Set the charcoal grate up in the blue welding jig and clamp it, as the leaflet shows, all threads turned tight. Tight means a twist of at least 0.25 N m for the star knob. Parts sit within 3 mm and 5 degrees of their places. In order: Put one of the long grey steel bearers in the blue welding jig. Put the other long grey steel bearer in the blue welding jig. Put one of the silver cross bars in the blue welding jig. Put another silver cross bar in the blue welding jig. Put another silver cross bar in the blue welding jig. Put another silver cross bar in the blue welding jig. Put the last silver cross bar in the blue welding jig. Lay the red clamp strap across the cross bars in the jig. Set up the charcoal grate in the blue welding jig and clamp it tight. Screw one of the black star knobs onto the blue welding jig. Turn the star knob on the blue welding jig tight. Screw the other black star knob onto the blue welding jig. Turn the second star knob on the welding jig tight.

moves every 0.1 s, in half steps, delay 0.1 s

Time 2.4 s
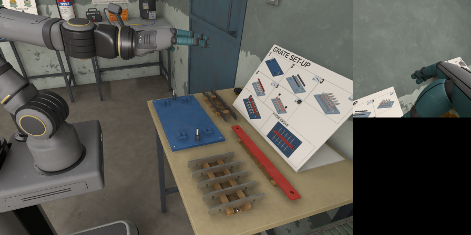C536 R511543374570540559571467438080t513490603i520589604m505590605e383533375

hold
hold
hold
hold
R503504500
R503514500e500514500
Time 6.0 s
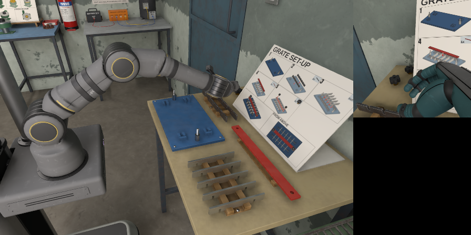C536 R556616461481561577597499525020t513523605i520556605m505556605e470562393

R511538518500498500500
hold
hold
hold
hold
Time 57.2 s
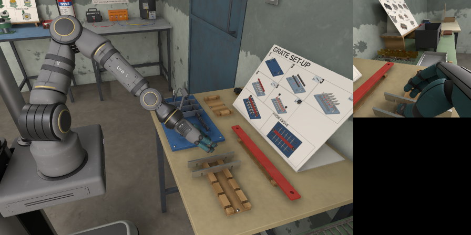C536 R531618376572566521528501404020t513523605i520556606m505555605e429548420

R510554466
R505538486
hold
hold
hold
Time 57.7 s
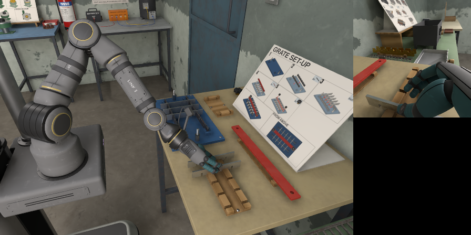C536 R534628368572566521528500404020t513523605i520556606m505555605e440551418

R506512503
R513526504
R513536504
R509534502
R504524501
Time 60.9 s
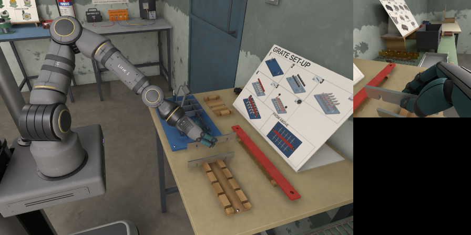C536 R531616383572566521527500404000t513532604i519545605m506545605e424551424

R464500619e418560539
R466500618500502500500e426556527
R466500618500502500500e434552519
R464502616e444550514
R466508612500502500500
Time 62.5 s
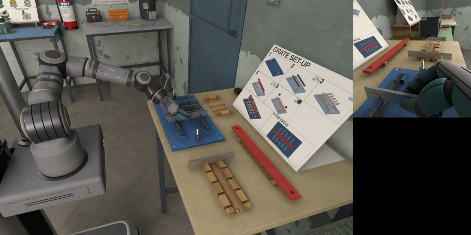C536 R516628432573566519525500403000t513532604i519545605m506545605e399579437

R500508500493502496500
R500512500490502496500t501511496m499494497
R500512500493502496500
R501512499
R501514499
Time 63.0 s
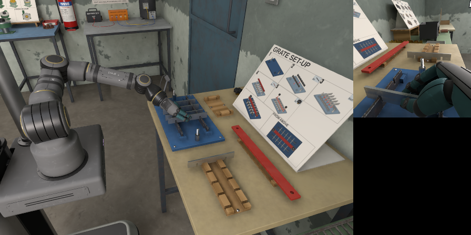C536 R516631432575565514523495403000t512532604i519545605m505545605e398583438

R501518499
R501520499
R501514499
hold
hold
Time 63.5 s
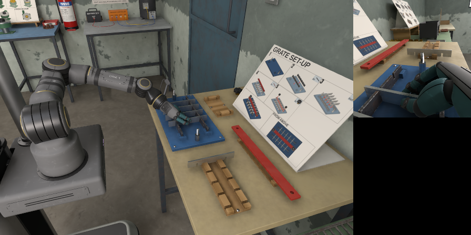C536 R516634432575564514523494403000t513532604i519545605m505545605e399586438

R501500499t501506498i500497499m500497499
Rt499500500i500499500m500499500
R501498499t500499500i500501500m500501500
R501496499t500498500i500502500m500502500
R501478499t500498500i500503500m500503500
R503458497t500498500i500503500m500503500
R502430491t500494500i500508500m500508500
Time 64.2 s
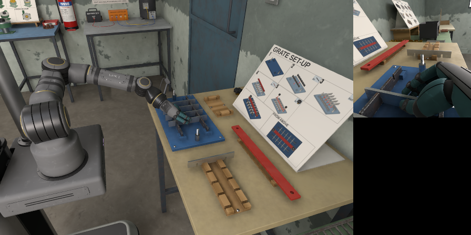C536 R516632432575565514523494403006t513529604i520548605m506548605e398585438

R506418481
R515428448501498501500
R524450414
R532474391503498503500t500499500
R533490381503498503500
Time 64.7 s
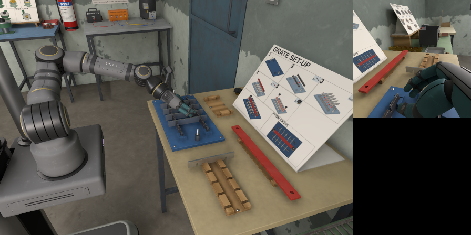C536 R519617421574565516524495403018t512524604i520555605m506555605e399574435

R534498379503496503500
R533500378503496503500
R533500378
R531504380503498503500
R529522391
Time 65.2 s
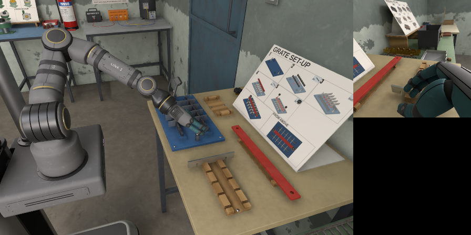C536 R526617394572566519527498404019t512524604i520555605m506555605e412560431

R525540407504498501500
R517554437
R511554464
R504538484
R501518496
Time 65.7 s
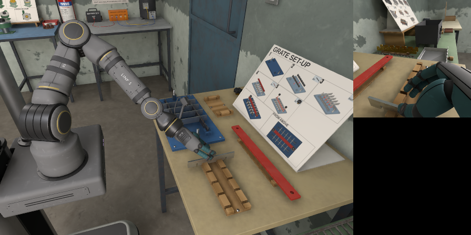C536 R530627378572567521528500404019t512524604i520555605m506555605e430553424

hold
R500500500
hold
R501502499
R509512502
R516526504
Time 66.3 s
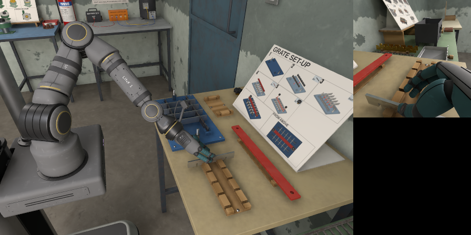C536 R530628378572567521528500404019t512524604i520555605m506555605e432554424

R516534504
R508534500
R503522500
hold
hold
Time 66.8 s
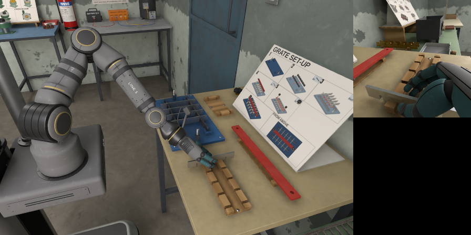C536 R533635379572567521528500404019t512524604i520555605m506555605e436558426

hold
R500502497t500502500i500497500m500497500
Rt500504500i500494500m500495500
R501502499m500495500
Rt500504500i500494500m500495500
Rt500503500i500494500m500495500
Rt500503500i500494500m500495500
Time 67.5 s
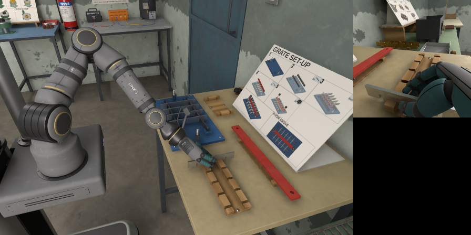C536 R533635379572567521528500404010t513527604i520550606m506550605e437559426

Rt500504501i500494500m500495500
Rt500504500m500495500
Rt500502499m500499499
Rt501507497i499496498m499497498
Rt501512495i498494497m499495496
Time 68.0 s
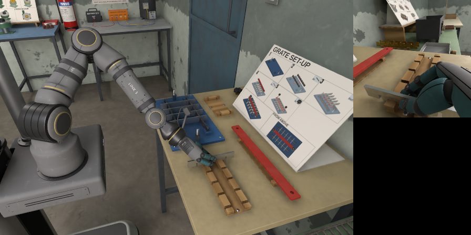C536 R533635379572567521528500404002t513530605i520544606m506545606e437559426

R500498500t502513495i498494497
R499486499i498493497m500494497
R500472497
R501450499
R501434501
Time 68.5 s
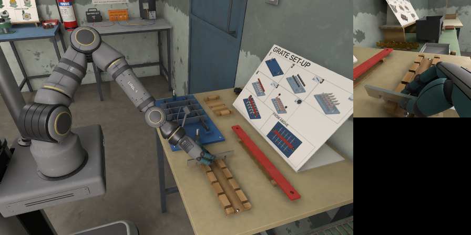C536 R532633379571567521528500404000t513531604i520544605m506544605e436557426

R496422510
R491424524
R483442555499502499500
R474464588
R467484611499504499500e413552545
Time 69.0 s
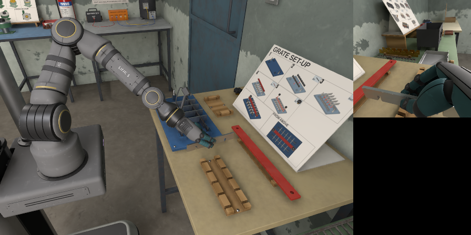C536 R531618383571567521528500404000t513531604i520543605m506545605e424552424

R464494619e417556538
R464500616499504499500
R466506615
R469526599500502500500
R475546578
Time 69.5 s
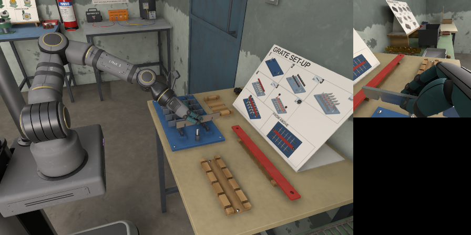C536 R523616409573566518525499403000t513531604i520543605m506545605e406565433

R487562547500502500500
R494562524
R499542507
R500518500
hold
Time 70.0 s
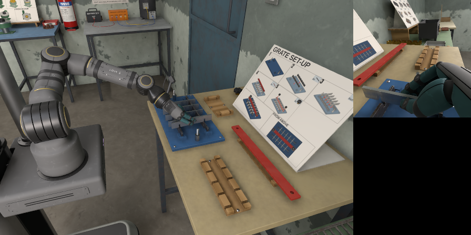C536 R519628421573566517524499403000t513531604i520543605m506545605e402576437

hold
hold
R501502499503502503500
R501504499504504504500
R501508499503506506500
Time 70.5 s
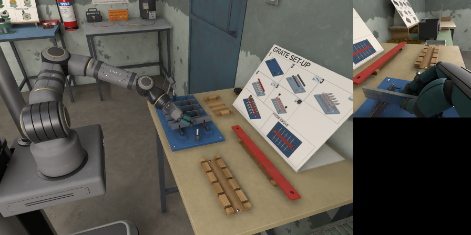C536 R519628421573566517524499403000t513531604i520543605m506545605e402576437

R501510499503506506500
hold
hold
R501500499
hold
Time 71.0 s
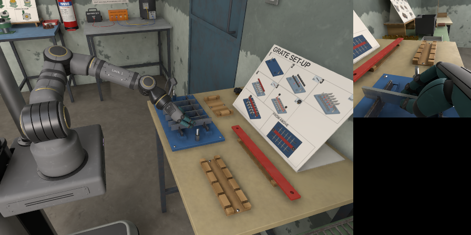C536 R519630421571568516520502402000t513531604i520543605m506545605e404575437

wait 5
R501502496
R501508496499502501500
R501512496
R501514499
R501514499
R500516497
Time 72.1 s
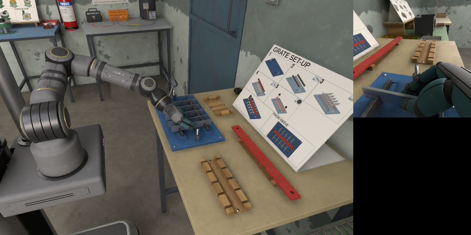C536 R519632421571569515520501402000t513531604i520543605m506545605e405577438

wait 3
Rt502509497i499495498m499496498
R501498499t501503499i500498499m500498499
Rt500499500i500501500m500501500
R501496499t500499500
R501478499t500498500i500502500m500502500
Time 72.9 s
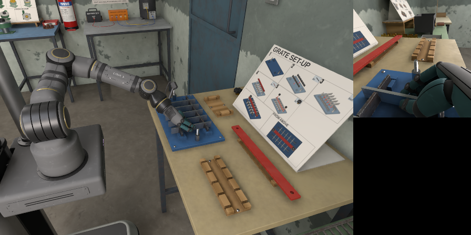C536 R519634421571569515520501402002t513530604i521544605m506545605e405578438

R503456497t500498500i500503500m500503500
R510430492499494504500t500494500i500507500m500507500
R518418489498490511500t500489500i500512500m500513500
R530432479494482519500t500484500i500515500m500516500
R541454473493474523500t500483500i499518500m499517500
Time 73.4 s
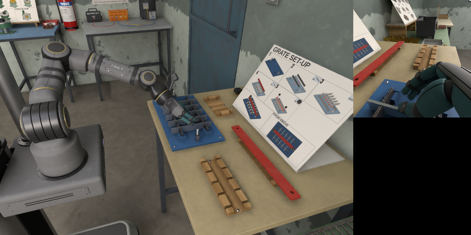C536 R520623420569571517522501403015t513524604i521551605m506553605e405570435

R548478465490470526500t500489500i499514500
R551488465490468526500t500495500
R549494467488466525500
R549496467487464520500
R548498468487462518500
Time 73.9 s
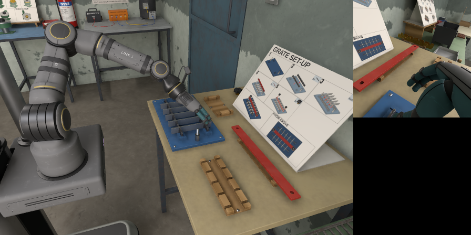C536 R530618413549584524543500410048t513509604i520569605m505569605e420553426

R547498467485462513500
R547498467486460512500
R548498468486460509500
R548498468486460509500
R547498470485460508500
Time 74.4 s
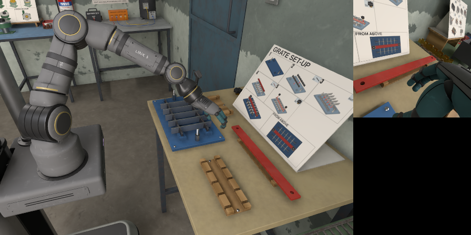C536 R540618406531592526569497427048t513509604i520570605m505569605e434544413

R544496470486460506500
R544496470485460505500
R544496470485458505500
R545498471485458505500
R544498470486458503500
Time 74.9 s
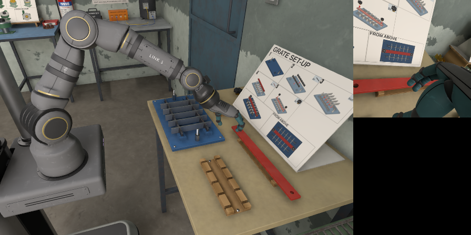C536 R550618400518596521588494453048t513509604i520570605m505569605e446541399

R544498470486460503500
R543500471486460503500
R543500471487460505500
R544500472487458505500
R543500471485458505500
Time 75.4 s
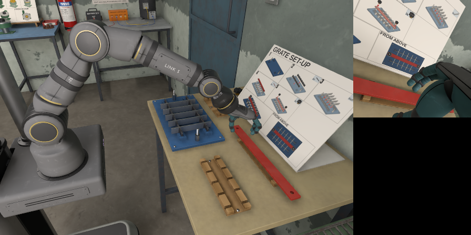C536 R559617393508599514599494485048t513509604i520570605m505569605e457544385

R543502471485458505500
R543508471486460503500
R544524470487462505500
R543542471489466503500
R534556477492476503500
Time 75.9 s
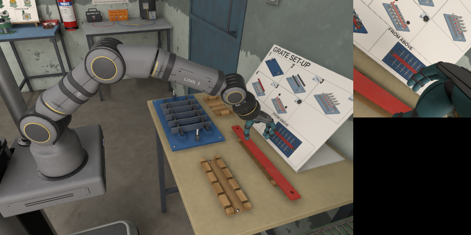C536 R569619386501600504598498517048t513509604i520570605m505569605e467554375

R522558485494488500500
R510540495
hold
R500504500
hold
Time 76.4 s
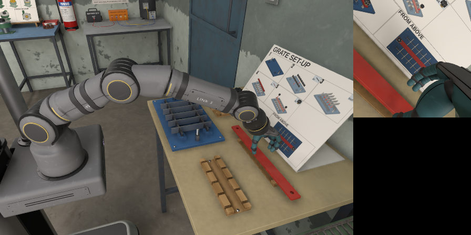C536 R574629383500600500596500528048t513509604i520570605m505569605e474563372

hold
R500512500
R500526500
R499536499
R499534499
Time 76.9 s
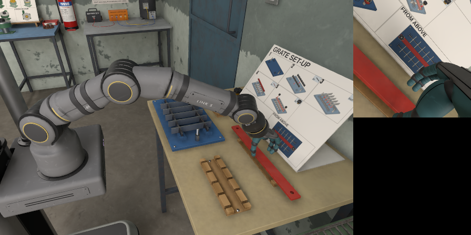C536 R574632383500600500596500528048t513509604i520570605m505569605e474564372

R499522499
hold
hold
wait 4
R500498503
hold
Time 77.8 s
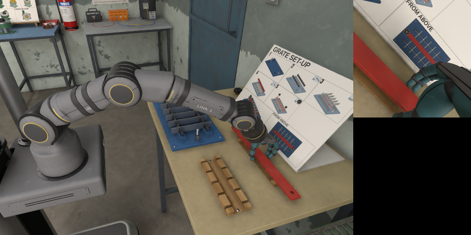C536 R574636383500600500596500528048t513509604i520570605m505569605e475565372

hold
hold
R500500497t500504500i500497500m500497500
R500502497t500506500i500495500m500495500
hold
Rt500505500i500495500m500495500
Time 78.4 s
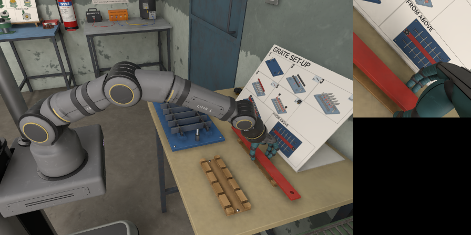C536 R574636383500600500596500528041t513512604i520566605m505566605e475565372

Rt500504500i500495500m500495500
Rt500504500i500495500m500495500
Rt500504500i500495500m500495500
Rt500504500i500495500m500495500
Rt500504500i500495500m500495500
